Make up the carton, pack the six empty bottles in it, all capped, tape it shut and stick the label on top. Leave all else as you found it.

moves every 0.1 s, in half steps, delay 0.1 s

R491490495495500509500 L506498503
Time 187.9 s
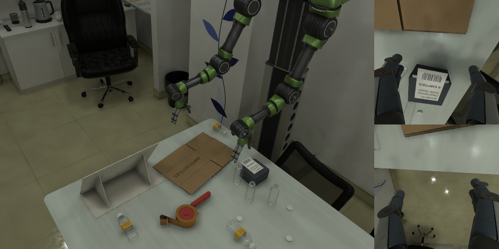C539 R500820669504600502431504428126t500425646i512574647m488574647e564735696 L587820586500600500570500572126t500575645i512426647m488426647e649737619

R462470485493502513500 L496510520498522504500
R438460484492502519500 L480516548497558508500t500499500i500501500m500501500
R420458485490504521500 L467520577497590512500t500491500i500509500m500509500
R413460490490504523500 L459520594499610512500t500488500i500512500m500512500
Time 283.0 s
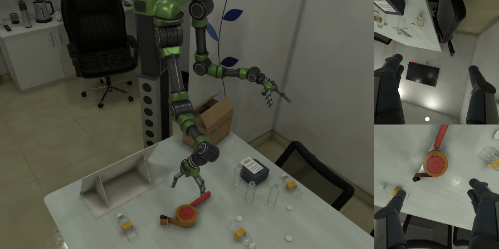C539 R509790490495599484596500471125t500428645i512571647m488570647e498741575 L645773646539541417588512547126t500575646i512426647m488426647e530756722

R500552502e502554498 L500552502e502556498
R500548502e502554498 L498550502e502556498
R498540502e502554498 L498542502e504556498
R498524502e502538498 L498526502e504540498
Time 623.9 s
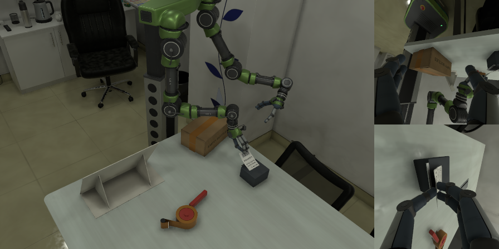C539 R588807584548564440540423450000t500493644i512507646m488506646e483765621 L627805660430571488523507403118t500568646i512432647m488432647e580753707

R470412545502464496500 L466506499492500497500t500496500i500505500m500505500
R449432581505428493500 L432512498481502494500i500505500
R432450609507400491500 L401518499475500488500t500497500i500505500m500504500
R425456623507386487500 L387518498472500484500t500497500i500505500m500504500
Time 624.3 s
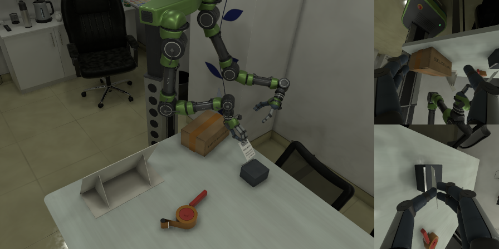C539 R581796597568564464554423465000t500493644i512507646m488506646e471764623 L617807660433572482523497403107t500563646i512439647m488438647e570758710

R427460627504384484500 L385518497472498482500t500497500i500505500m500504500
R430460629504384482500 L387516496474496480500t500497499i500505500m500504500
R434462631502386478500i500492497 L389516498476494480500t500497499i500505500m500504500
R434460631500386474500 L389512498478492478500t500496500i500505500m500504500
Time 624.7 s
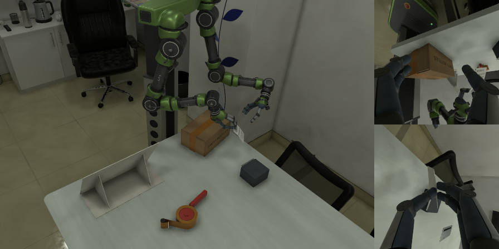C539 R571790619581556515557418501000t500493644i512507646m488506646e454759627 L600810659442576470524480405098t500559645i512445647m488443647e548764716

R434460633499386466500 L388508500479492474500t500495500i500505500m500505500
R435460625499392464500 L392504500483492473500t500495500i500505500m500505500
R450470591499422472500 L420500501488494479500t500495500i500505500m500505500
Lt500495500i500505500m500505500
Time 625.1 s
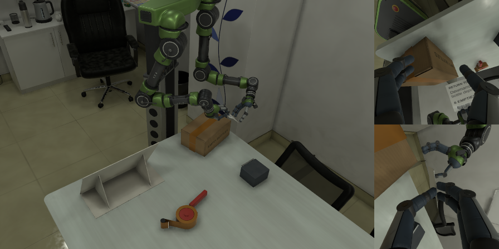C539 R562784637572544554536410525000t500493644i512507646m488506646e445755630 L585811659453580462524470408088t500554645i512450647m488448647e525765723

R490494519 Lt500495500i500505500m500505500
L498502500t500495500i500505500m500505500
R502500502500498500500 Lt500495500i500505500m500505500
Lt500495500i500505500m500505500
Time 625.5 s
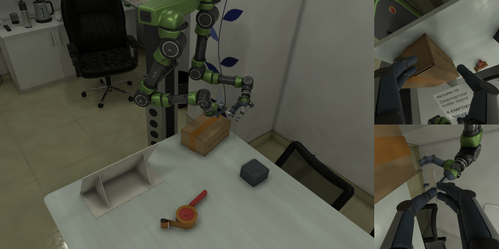C539 R561783639569542559532409528000t500493644i512507646m488506646e445755630 L583811659455580460524468408076t500548646i512456647m488454647e523765724

Lt500495500i500505500m500505500
Lt500495500i500505500m500505500
Lt500495500i500505500m500505500
Lt500495500i500505500m500505500
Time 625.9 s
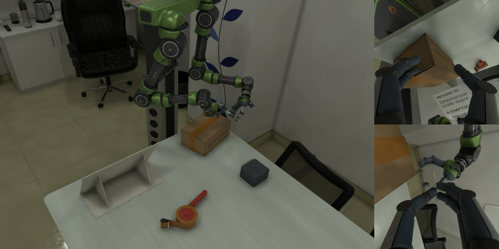C539 R561783639568542559532409528000t500493644i512507646m488506646e445755630 L583811659455580460524468408065t500542646i512461647m488459647e523765724

Lt500495500i500505500m500505500
Lt500495500i500505500m500505500
R498500502 Lt500495500i500505500m500505500
Rt500506498i500492496 Lt500495500i500505500m500505500
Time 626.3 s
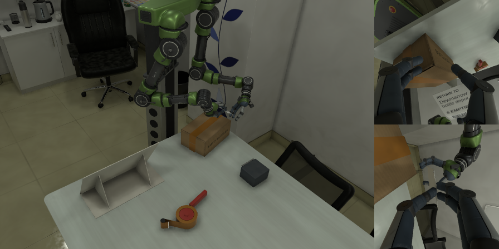C539 R561783639568542559532409528000t500493644i512507646m488506646e445755630 L583811659455580460524468408053t500537646i512467647m488465647e523765724

Lt500495500i500505500m500505500
Lt500495500i500505500m500505500
R500496500 L498496500t500495500i500505500m500505500
R500486500e500488500 L498486500t500495500i500505500m500505500e500488500
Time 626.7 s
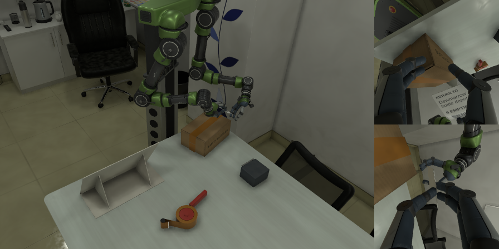C539 R561783640568542559532409528000t500493645i512506646m488505646e445755629 L583811659455580460524468408041t500530646i512473647m488471647e523765724

R500470500e500470500 L498470500t500495500i500505500m500505500e500470500
R498452500e500454500 L500452500t500495500i500505500m500505500e500454500
R498436500e500446500 L500436500t500495500i500505500m500505500e500446500
R498434500e500444500 L500432500t500495500i500505500m500505500e500444500
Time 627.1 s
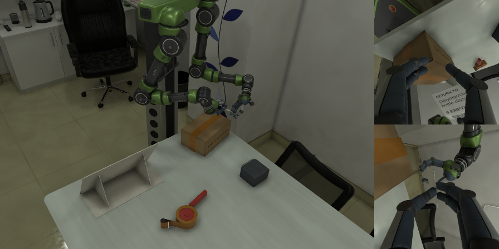C539 R561777639568542559532409528000t500493645i512506646m488505646e445749630 L583804659455580460524468408030t500525646i512478647m488476647e523759724

R498434500e502444500 L498434502t500495500i500505500m500505500e500444500
R498442500e500444500 L498442502t500495500i500505500m500505500e500444500
R500442500e500444500 L498444502t500495500i500505500m500505500e500444500
R500444502e500444500 L500444500t500495500i500505500m500505500e500444500
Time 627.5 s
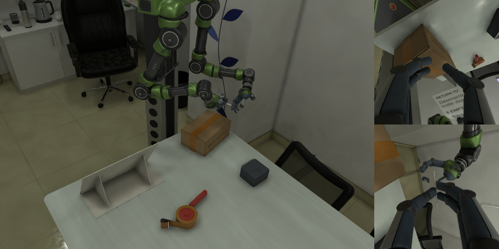C539 R561767639568542559532409528000t500493645i512506646m488505646e445740630 L583794659455580460524468408019t500519646i512484647m488482647e523750724

R500444502e500444500 L500444500t500495500i500505500m500505500e500444500
R498446502e498444500 L498446500t500495500i500505500m500505500e500444500
R498454500e498442502 L498452500t500495500i500505500m500505500e500444500
R498468500e496452502 L498466500t500495500i500505500m500505500e500454500
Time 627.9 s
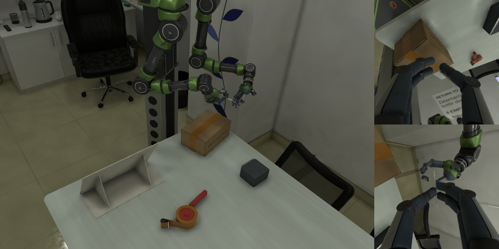C539 R561757640568542559532409528000t500493645i512506646m488505646e445731629 L583785659455580460524468408006t500512646i512490647m488488647e523741724

Lt500495500i500505500m500506500
Lt500495500i500505500m500506500
Lt500497500i500501500m500503500
Lt500496498i500504498m500503498
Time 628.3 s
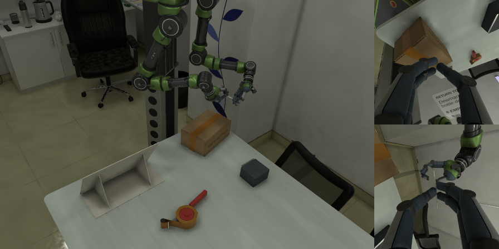C539 R561756639568542559532409528000t500493645i512506646m488505646e445728630 L583783659455580460524468408000t500507646i512495647m488494647e523737724

Lt500493497i500506498m500506498
Lt500491496i500508497m500507497
Lt500494497i500505498m500504498
Lt500499500i500502500m500501500 B493496504
B481490512
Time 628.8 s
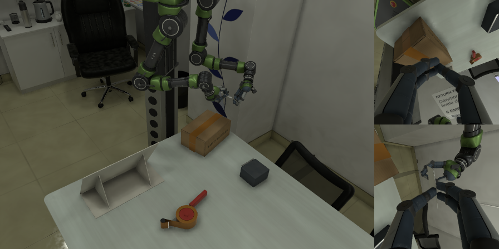C539 R561756640568543560532409528000t500493645i512506646m488505646e444728629 L583783659455580460524468408000t500505644i512497646m488496646e522737724

Li500502499 B466482521
Lt500498499i500502499 B456476527
B449471531
B447470532
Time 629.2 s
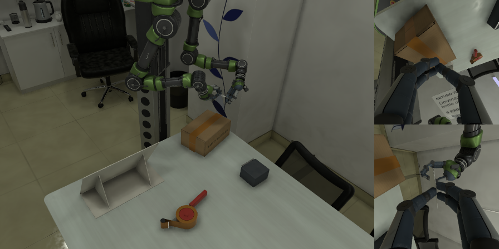C539 R544756644564542564529409531000t500493645i512506646m488505646e428727625 L565783665458580457531468410000t500505645i512497646m488496646e499737725

B450471531
B457475527
B468481521
B480489513
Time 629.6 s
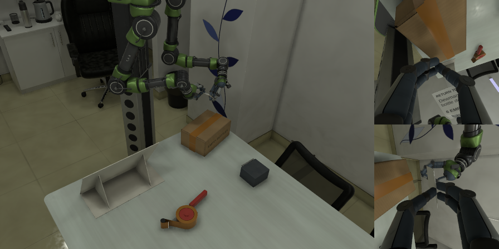C539 R524756645559542569527409533000t500493645i512506646m488505646e412728618 L543783668462580454537468413000t500505645i512497646m488496646e475737723

hold
hold
hold
hold
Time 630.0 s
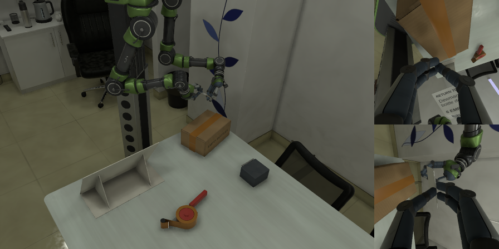C539 R524756646558542570527409533000t500493645i512506646m488505646e411728617 L543783668462580453538468413000t500505645i512497646m488496646e473737723

hold
hold
L494498499
hold
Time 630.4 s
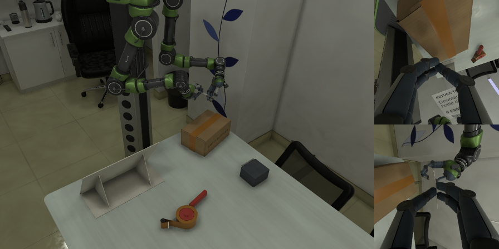C539 R523756645558542570527409533000t500493645i512506646m488505646e411728617 L543783668462580453538468413000t500505645i512497646m488496646e473737723

hold
hold
R504538504502500500500i500492496m500493497 L505500506
R505576506 L507500509
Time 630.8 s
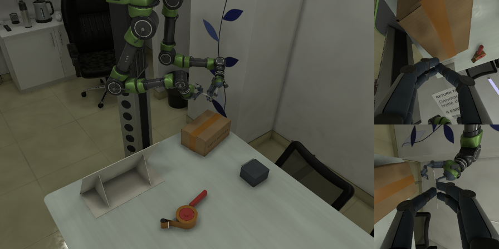C539 R524757646558542570527409533000t500493645i512506646m488505646e411728617 L543783668462580453538468413000t500505645i512497646m488496646e473737723

R505610508504498500500 L507500509
R507620507 L505500506
R507622505502500498500
R504616504 L502500502
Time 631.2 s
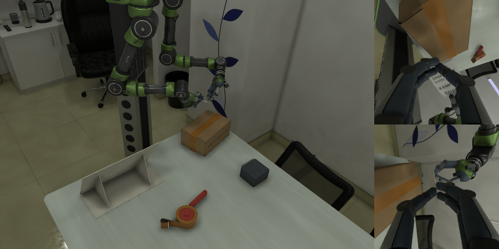C539 R525775647557540571526409531000t500493645i512506646m488506646e412728617 L544783670462580453538468413000t500505645i512497646m488496646e474738722

R502584502
R500546500500502500500
hold
R498504500
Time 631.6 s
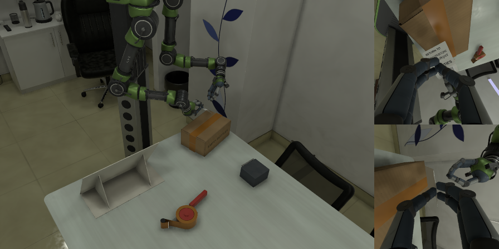C539 R526786647558540571526408531000t500493645i512506646m488506646e414729616 L544784670462580453538468413000t500505645i512497646m488496646e474738722

hold
hold
R498518498500498500500 L491500493500498500500
R497536494498494500500 L485502485500496500500
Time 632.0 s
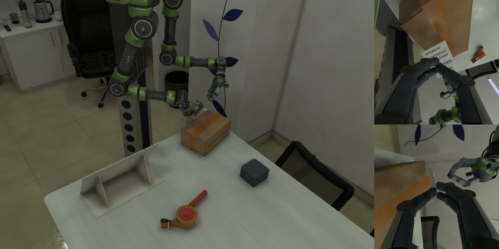C539 R526786647558540571526408531000t500493645i512506646m488506646e414729616 L544784670462580453538468413000t500505645i512497646m488496646e474738722

R497552494496494502500 L478506480
R498552496 L476512476
R498550498494498505500 L475518472500498500500
R498546498491500507500 L473524466
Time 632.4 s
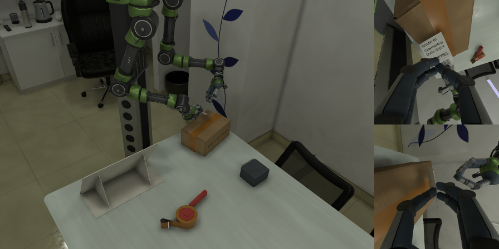C539 R526795646556542572526409533000t500493645i512506646m488506646e417730617 L541785666462580453540468414000t500505645i512497646m488496646e471737723

R493546493483500514500 L468534461
R487546487474500521500 L464542455
R484548483468500525500 L462550453
R484546483466500525500 L462556453
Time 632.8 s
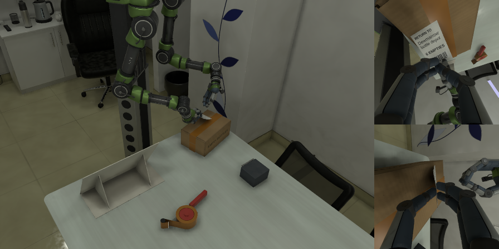C539 R524803644551555566534417543000t500493645i512506646m488506646e419731614 L536791659462580453540468414000t500505645i512497646m488496646e469737726

R489538487472500521500 L464564459
R493530491477500516500 L471570465
L477570474
R498510498 L484568481
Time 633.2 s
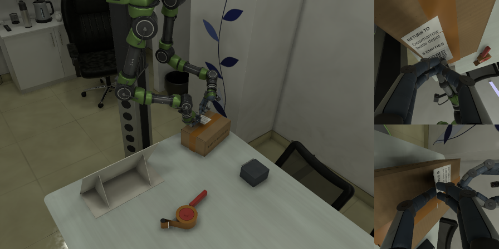C539 R523808642545568558542427554000t500493645i512506645m488506646e423733611 L531802653462580453540468414000t500505645i512497646m488496646e470737727

L491560489
L493554495
L498536498
L498520500
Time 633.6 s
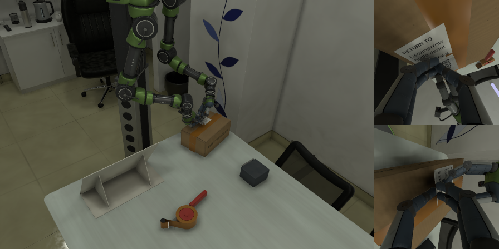C539 R522809642545569557543428554000t500493645i512506645m488506646e423733611 L529811651462579452540468414000t500506645i512500644m488496646e472737726

Lt500497499
R500500500500500502500
Lt500497499
Li500498502
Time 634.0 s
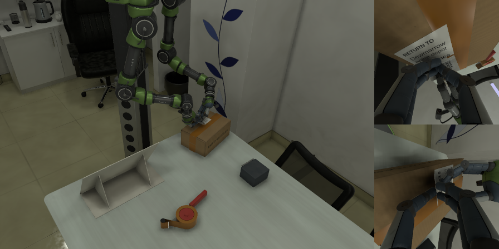C539 R522809642544569557543428554000t500493645i512506645m488506646e423733611 L529811651463580452540468414000t500506645i512500644m488496646e472737727

Li500497502
R500500498t500503498i500496498m500496498 Lt500498499
R500500496498500500500t500501500i500500501m500499500 L502512500
R497498494t500499500i500502500m500502500
R497496494t500497500i500503500m500503500 L502512500
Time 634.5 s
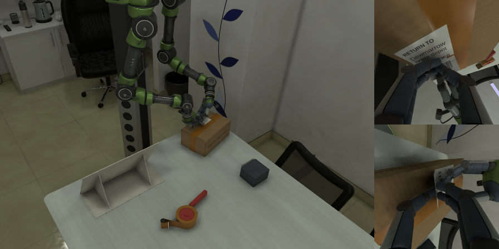C539 R522809642544570557543428555000t500492645i512507646m488506647e423733611 L529811652463580452540468414000t500507645i512500644m488496646e472737727

R495494492t500496500i500504500m500504500 Lt500498499i500496502
R495494492t500493499i500507500m500508500
R495494492t500494499i500506501m500507500
R495494492t500495499i500505501 Lt500498499i500495503
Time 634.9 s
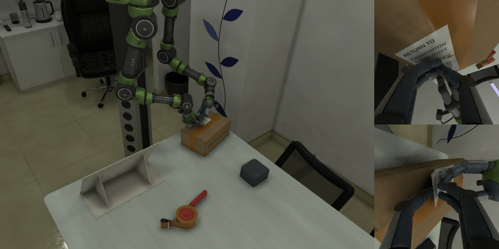C539 R522809642544570556543428555013t500483646i512513646m488513647e423733611 L529811651462579452540468414000t500507645i512502643m488496646e472737727

Rm500503500
R493496493 L500510500t500498499i500494503
R493496493t500500499i500501500 Lt500498499
R493496493t500501499
